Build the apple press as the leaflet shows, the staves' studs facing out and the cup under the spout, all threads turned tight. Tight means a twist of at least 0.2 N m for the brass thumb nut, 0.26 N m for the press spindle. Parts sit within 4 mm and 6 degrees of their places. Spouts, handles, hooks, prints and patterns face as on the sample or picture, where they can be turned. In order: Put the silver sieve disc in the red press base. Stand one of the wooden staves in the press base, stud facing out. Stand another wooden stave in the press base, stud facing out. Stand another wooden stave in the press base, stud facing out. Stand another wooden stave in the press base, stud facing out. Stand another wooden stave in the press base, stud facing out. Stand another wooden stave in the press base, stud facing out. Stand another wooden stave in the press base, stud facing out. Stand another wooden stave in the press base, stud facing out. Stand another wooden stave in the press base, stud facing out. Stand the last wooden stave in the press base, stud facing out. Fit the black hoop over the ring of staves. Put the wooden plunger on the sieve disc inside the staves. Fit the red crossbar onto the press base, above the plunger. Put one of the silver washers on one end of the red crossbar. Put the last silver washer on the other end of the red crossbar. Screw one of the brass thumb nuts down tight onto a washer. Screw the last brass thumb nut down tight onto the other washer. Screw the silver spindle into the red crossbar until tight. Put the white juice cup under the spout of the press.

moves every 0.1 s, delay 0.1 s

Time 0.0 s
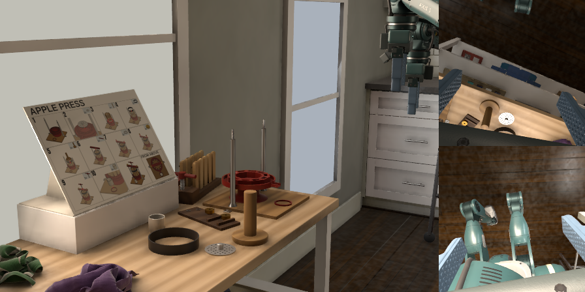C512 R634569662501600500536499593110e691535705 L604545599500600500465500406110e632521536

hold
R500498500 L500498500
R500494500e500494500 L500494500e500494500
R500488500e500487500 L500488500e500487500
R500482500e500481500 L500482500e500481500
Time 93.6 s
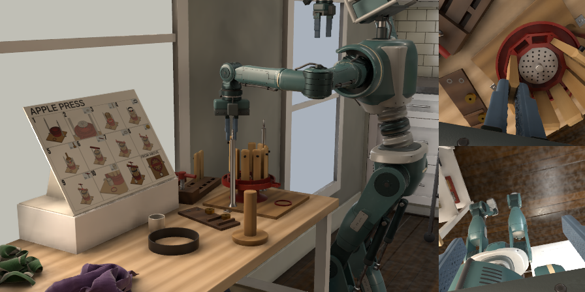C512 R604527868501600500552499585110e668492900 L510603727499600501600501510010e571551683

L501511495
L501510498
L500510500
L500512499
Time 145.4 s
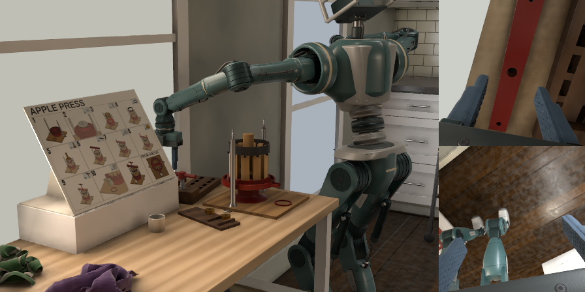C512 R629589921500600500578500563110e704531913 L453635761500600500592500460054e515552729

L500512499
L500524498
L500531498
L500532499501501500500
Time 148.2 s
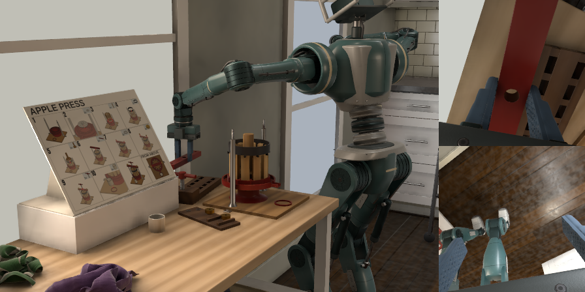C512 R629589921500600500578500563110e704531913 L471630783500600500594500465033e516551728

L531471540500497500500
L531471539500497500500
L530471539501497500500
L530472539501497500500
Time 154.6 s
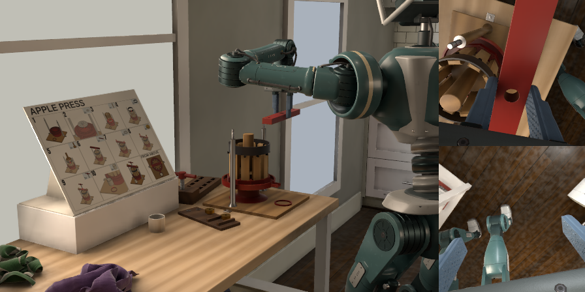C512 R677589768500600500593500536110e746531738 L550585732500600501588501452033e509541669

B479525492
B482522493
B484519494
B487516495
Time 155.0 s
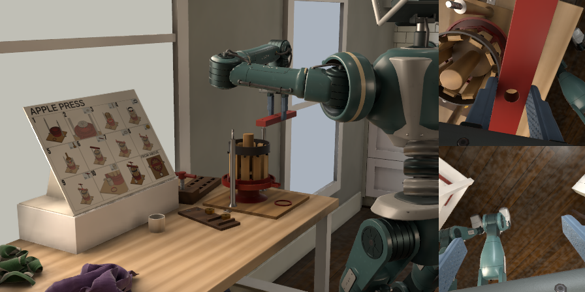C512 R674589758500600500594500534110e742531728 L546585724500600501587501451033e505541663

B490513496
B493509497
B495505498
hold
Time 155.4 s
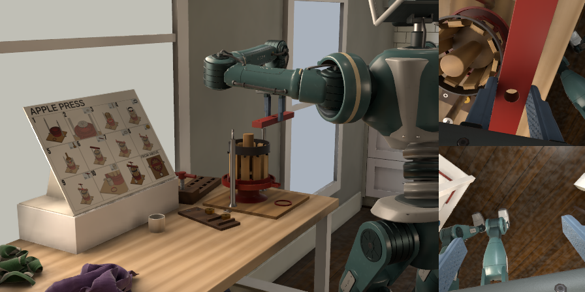C512 R672589752500600500594500533110e740531720 L543585719500600501586501450033e501541658

hold
hold
hold
hold
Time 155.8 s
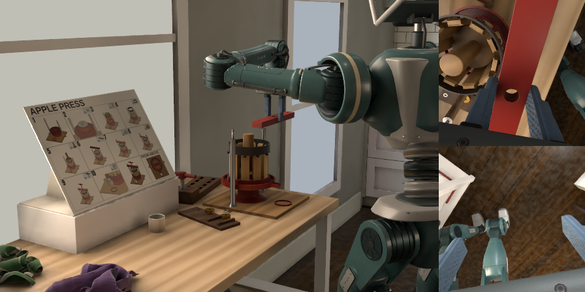C512 R672589752500600500594500533110e740531720 L543585719500600501586501450033e501541658

hold
L489499505
L476498511
L464498517500501500500
L459498519
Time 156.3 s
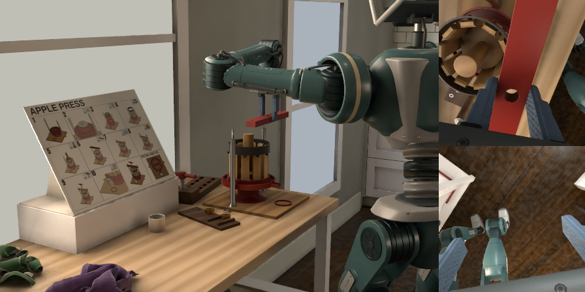C512 R672589752500600500594500533110e740531720 L535585723500600501586501449033e501542657

L465501516
L477503510500500500500
L489503505
hold
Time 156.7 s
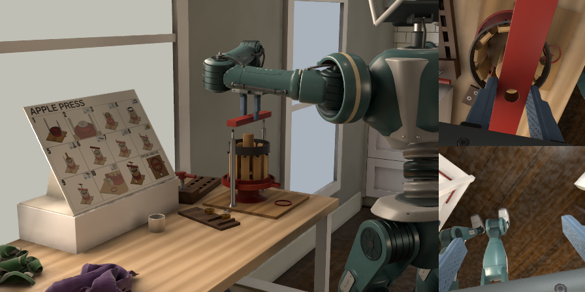C512 R672589752500600500594500533110e740531720 L524586728500600501586500449033e501543657

hold
L501498500
hold
hold
hold
L501498500
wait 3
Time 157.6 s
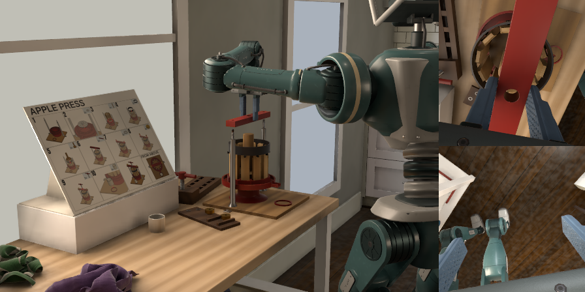C512 R672589752500600500594500533110e740531720 L524586728500600501586501449033e501543657

L500500501
L500502502500501500500
L500503501
L500504500
L500505500
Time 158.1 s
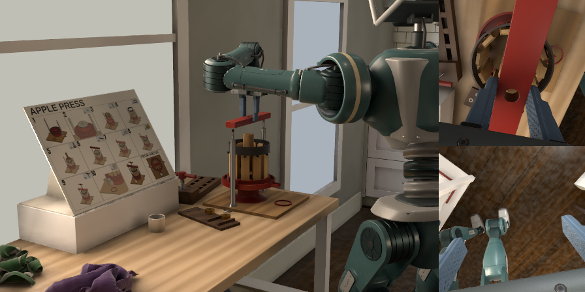C512 R672589752500600500594500533110e740531720 L524587728500600501585501448033e501543657

L500505500
L500505500
L500506500
L500506501
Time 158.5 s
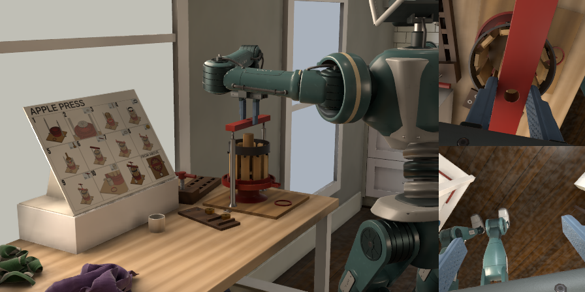C512 R672589752500600500594500533110e740531720 L524590728500600501585500448033e501544657

L500505500
L501505500
L501505500
L501504500
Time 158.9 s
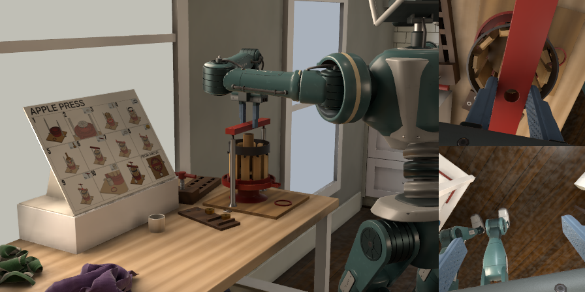C512 R672589752500600500594500533110e740531720 L524592728500600501586501448033e501545657

L500504500
L500505500
L500505500
L500505500
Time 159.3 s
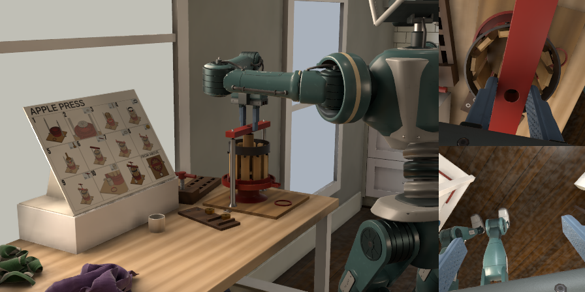C512 R672589752500600500594500533110e740531720 L524595728500600501585500448033e500546657

L500504500
hold
hold
L500499500500500500500
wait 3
L500500500500500500513
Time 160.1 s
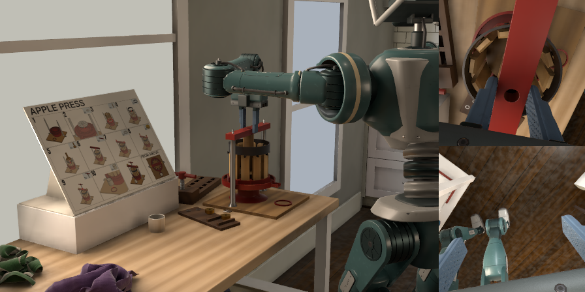C512 R672589752500600500594500533110e740531720 L524596728500600501585501448033e500546656

hold
hold
hold
L500498500
L499488499
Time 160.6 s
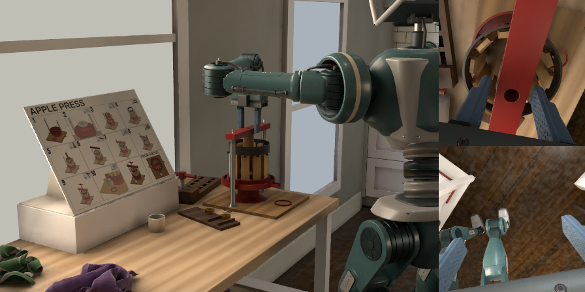C512 R672589752500600500594500533110e740531720 L524596728500600501585500448046e500546656

L496478497500502500500
L481477487500508500500
L466483477499514500500
L456489469499517501500
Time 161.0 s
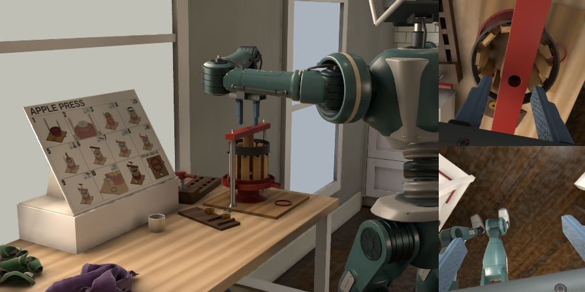C512 R672589752500600500594500533110e740531720 L521589726500600501583501444046e500544654

L455494468499518501500
L457505469499517501500
L459518472499517500479
L463532475499517500500
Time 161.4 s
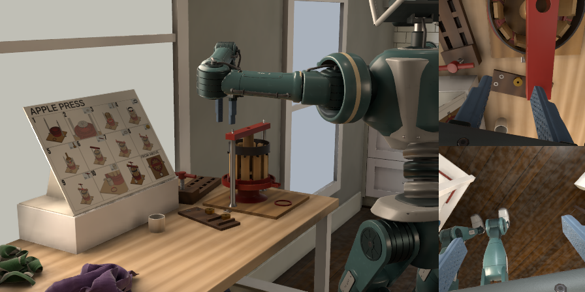C512 R672589752500600500594500533110e740531720 L501588711499600500565500424046e497546636

L467540477500518501500
L471544479500518501500
L471544480500518501500
L472545481499517501500
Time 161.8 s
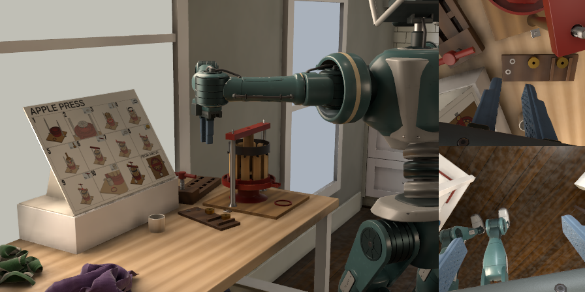C512 R672589752500600500594500533110e740531720 L487604702499600500543500410025e497550627

L475548482499517501500
L483551488500518501500
L490554493500518501500
L495555497500517501500e499507511
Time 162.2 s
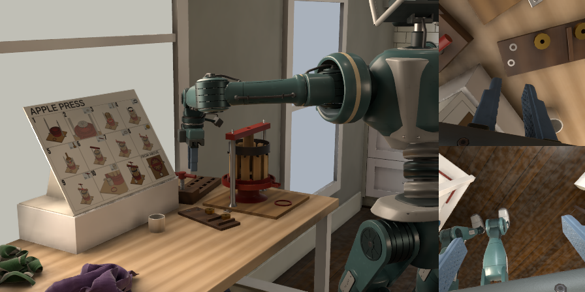C512 R672589752500600500594500533110e740531720 L478625695497600499519500402025e497554625

L497552498500516501500
L498542499501512501500
L500532499501508500500
L500516500
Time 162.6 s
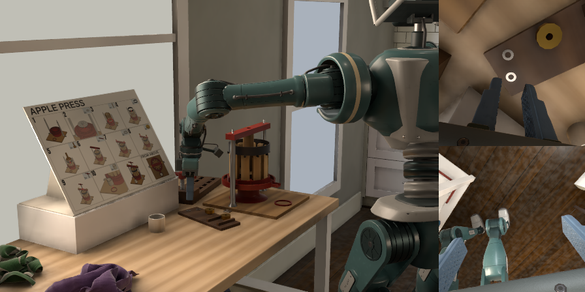C512 R672589752500600500594500533110e740531720 L477643695496600500500500400025e497556629

L500505500
hold
hold
L499500500
L496500501
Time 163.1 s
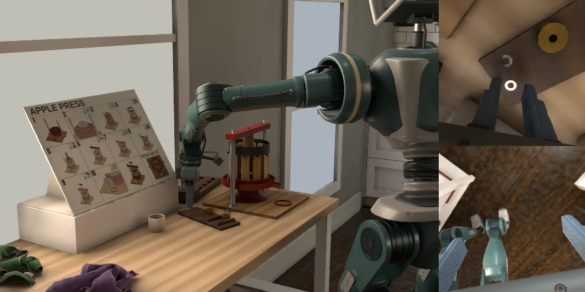C512 R672589752500600500594500533110e740531720 L477647694496600501497500400025e497558630

L495501501
L494501501
L494501501499500500500
L495502501
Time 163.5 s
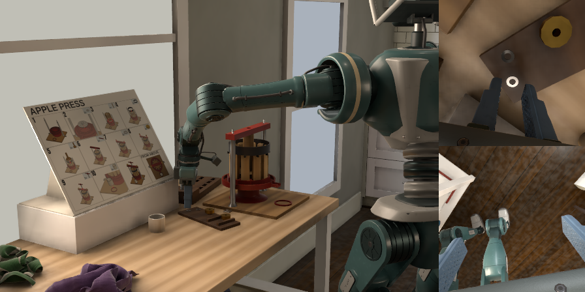C512 R672589752500600500594500533110e740531720 L475648695496600500497500400025e497558631

L498504500
L500506500
L500506500
L500506500
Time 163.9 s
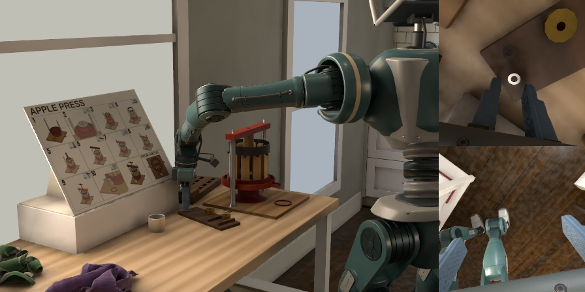C512 R672589752500600500594500533110e740531720 L474649695496600500497500400025e497559632

L500505499
L500504499
L500504500
L500505501
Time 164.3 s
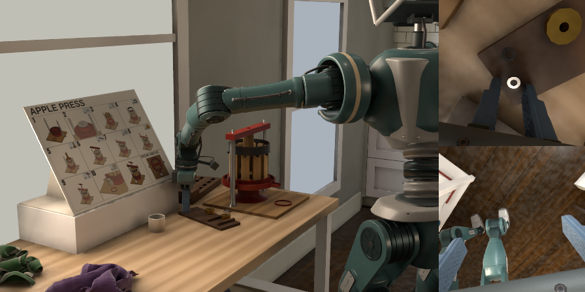C512 R672589752500600500594500533110e740531720 L474651695496600500497500400025e497559633

L500500500
hold
hold
hold
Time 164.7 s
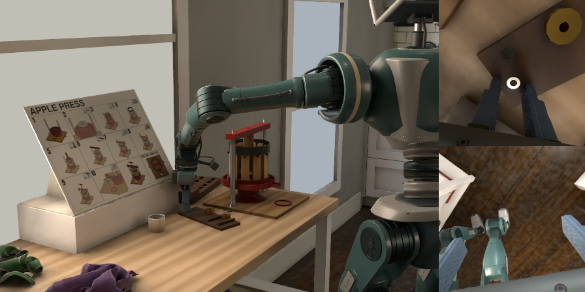C512 R672589752500600500594500533110e740531720 L474651695496600500497500400025e497559633

hold
hold
L500501501500500500487
hold
L500501500
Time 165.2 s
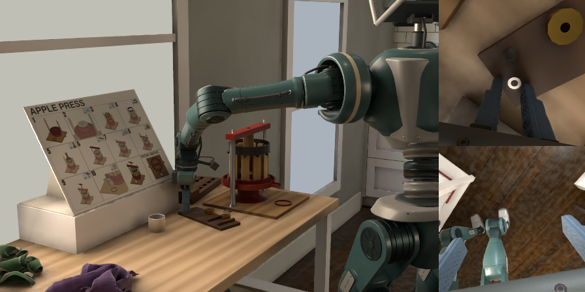C512 R672589752500600500594500533110e740531720 L474651695496600500497500400013e497560633

hold
hold
hold
L501489500
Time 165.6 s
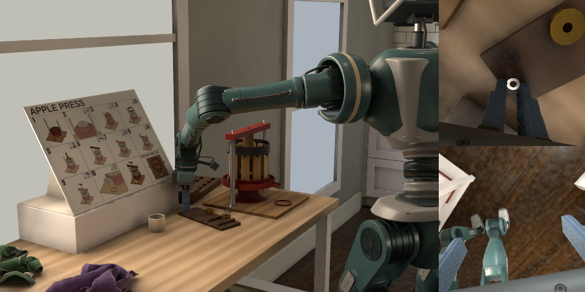C512 R672589752500600500594500533110e740531720 L474651695496600500497500400013e497560633

L502475500
L504460502
L507451503
L509447503
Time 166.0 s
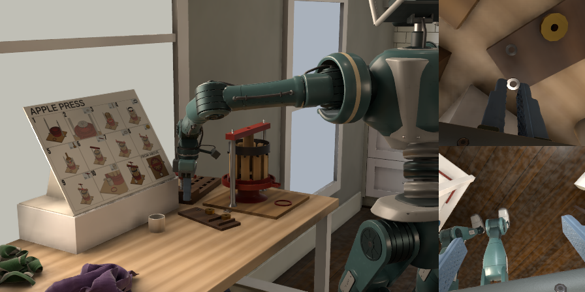C512 R672589752500600500594500533110e740531720 L475640695496600500497500400013e497557630

L511447504500500500500
L515449505
L521451507
L527455508
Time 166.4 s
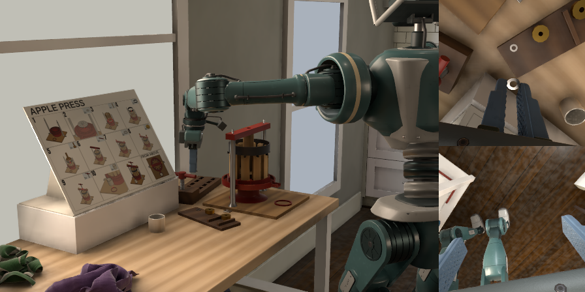C512 R672589752500600500594500533110e740531720 L481618697496600500497500400013e497552624

L531457510
L533459511
L533459511
L533460511e500490514
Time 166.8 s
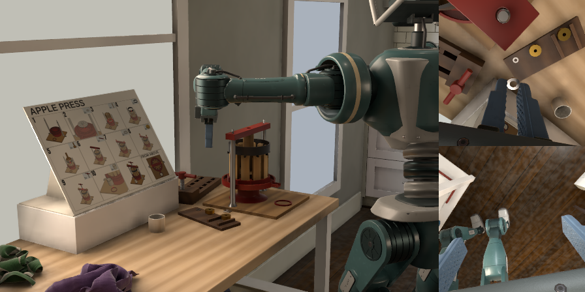C512 R672589752500600500594500533110e740531720 L493600701496600500497500400013e497550626

L531464510
L525477508
L519489506
L510496503500500500500
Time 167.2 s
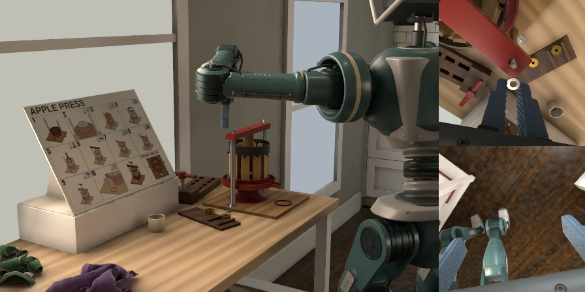C512 R672589752500600500594500533110e740530720 L506587706496600500497500400013e497546633

hold
hold
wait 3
L499501500
hold
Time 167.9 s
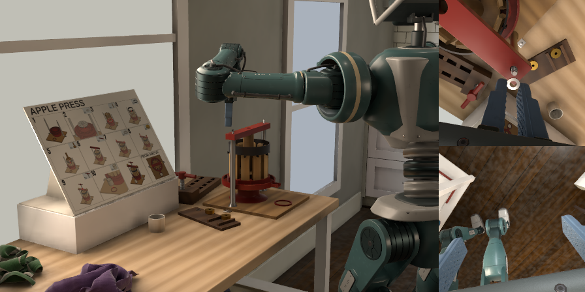C512 R672589752500600500594500533110e740530720 L507587706496600500497500400013e497546633

hold
hold
L502501500
L503502500
L505503500
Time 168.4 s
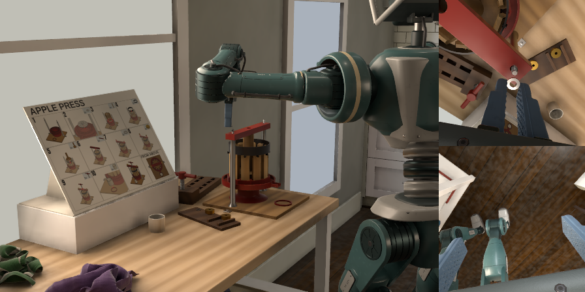C512 R672589752500600500594500533110e740530720 L507587706496600500497500400013e497546633

L505503500
L504504500
L502505500
L501506500
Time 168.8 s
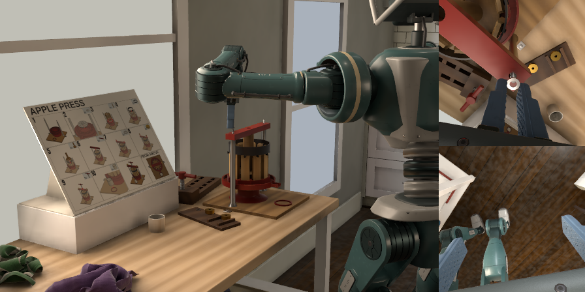C512 R672589752500600500594500533110e740530720 L509589706496600500497500400013e497547633

L500506500
L500506500
L500506500
L500506500
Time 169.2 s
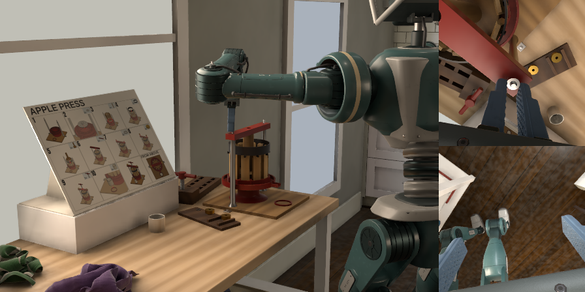C512 R672589752500600500594500533110e740530720 L509591706496600500497500400013e497547633

L500506500
L500505500
hold
L500500500
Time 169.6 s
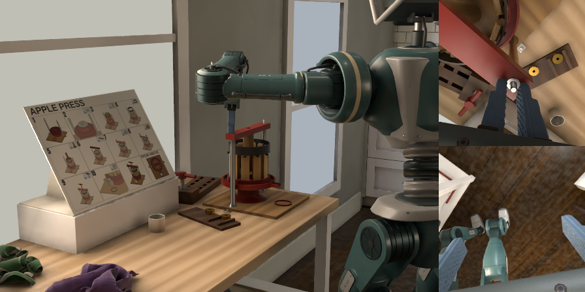C512 R672589752500600500594500533110e740530720 L509592706496600501497501400013e497547633

hold
hold
hold
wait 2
L500500500500500500513
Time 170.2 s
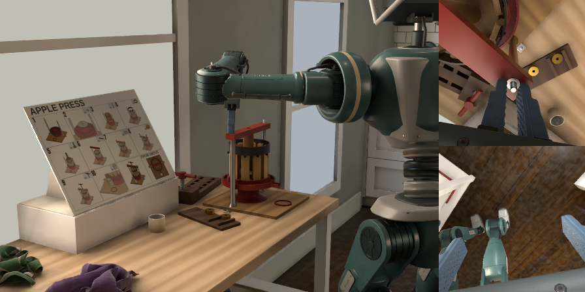C512 R672589752500600500594500533110e740530720 L509592706496600500497500400013e497547633

hold
hold
hold
L499496500
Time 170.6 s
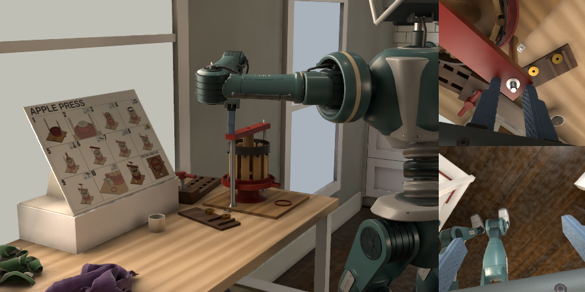C512 R672589752500600500594500533110e740530720 L509592706496600500497500400026e497547633

L499484500500501500500
L493479498500503500500
L478491492500506500500
L465511486500509500500
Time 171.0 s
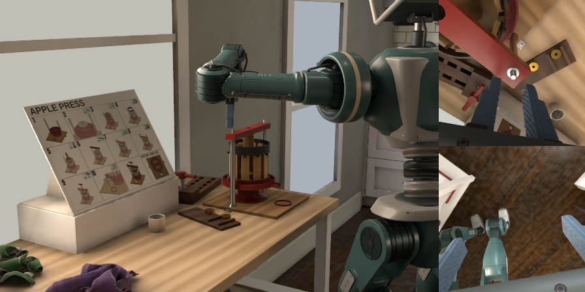C512 R672589752500600500594500533110e740530720 L505587705496600500493500400026e497547631

L464531486500511500500
L470543488500511500500
L474548490500511500500
L476548491500511500500
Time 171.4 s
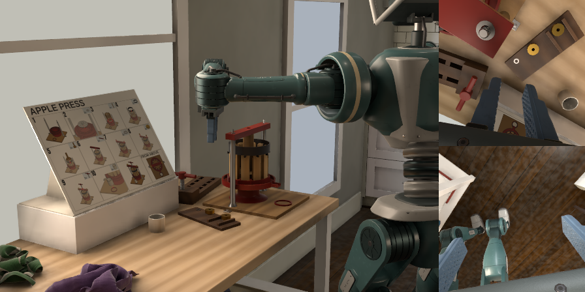C512 R672589752500600500594500533110e740530720 L493600700496600501479500402026e497549625

L479550492500511500500
L483552494500509500500
L490553496500505500500
L496554498
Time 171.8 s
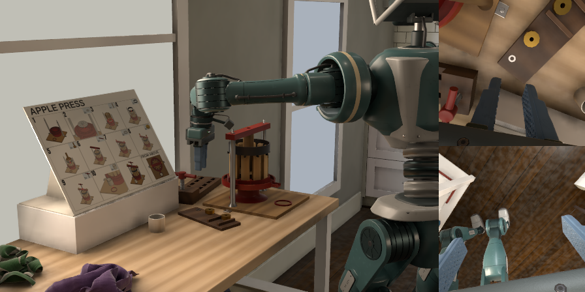C512 R672589752500600500594500533110e740530720 L484624696497600501465500406026e497553623

L500553500
L500549500e500509513
L501538500e500506511
L500525500
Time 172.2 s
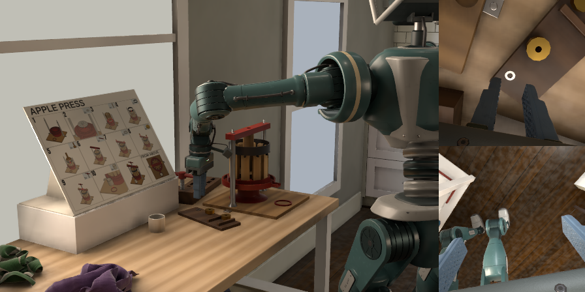C512 R672589752500600500594500533110e740530720 L484644696496600501465500406026e497557629

L500511500
hold
hold
hold
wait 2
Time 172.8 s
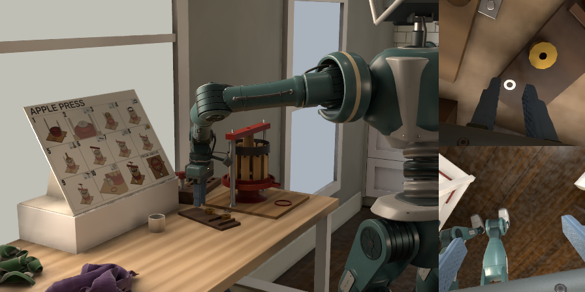C512 R672589752500600500594500533110e740530720 L484647696496600501465500406026e497558630

hold
L500500501
L498500502
L496501503
L495502503
L494502503
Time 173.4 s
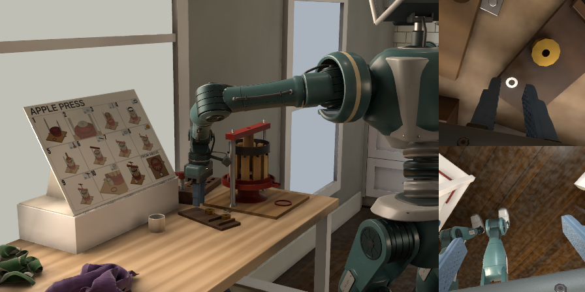C512 R672589752500600500594500533110e740530720 L483647697496600501465500406026e497558631

L495502502501500500500
L497504501
L500506500
L501506500
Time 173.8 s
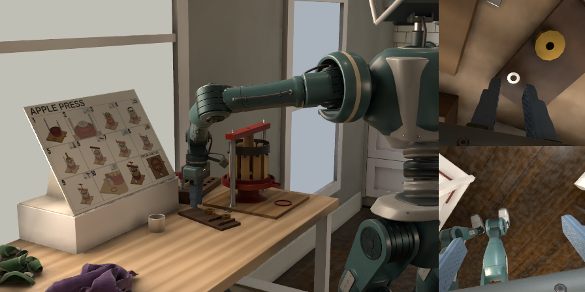C512 R672589752500600500594500533110e740530720 L482649698496600502465501406026e497559632

L500505500
L500505500
L500505500
L500505500
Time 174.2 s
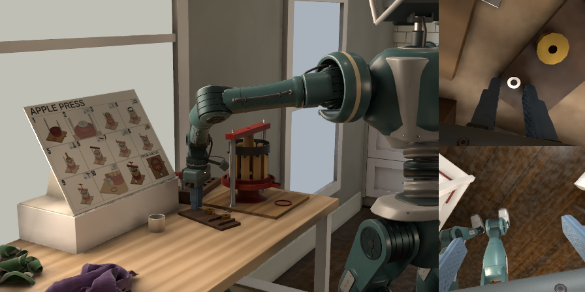C512 R672589752500600500594500533110e740530720 L482651698496600502465501406026e497559632

L500505500
L500500500
hold
hold
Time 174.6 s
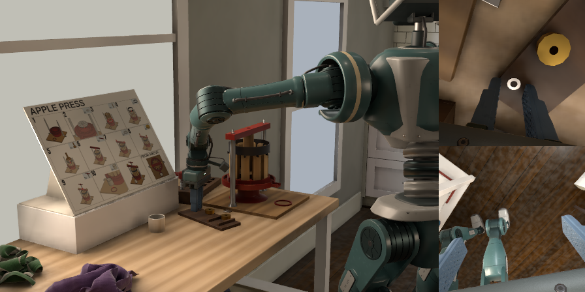C512 R672589752500600500594500533110e740530720 L482651698496600502465500406026e497560633

hold
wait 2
L500501500500500500485
hold
hold
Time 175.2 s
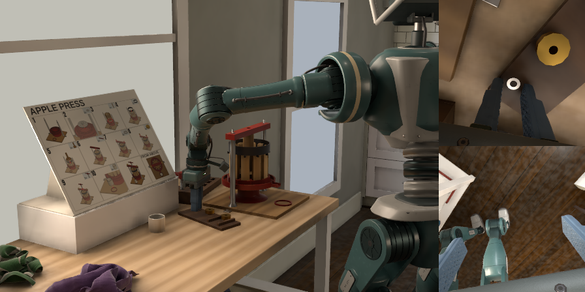C512 R672589752500600500594500533110e740530720 L482651698496600502465500406014e497560633

hold
hold
L500489500
L500475501
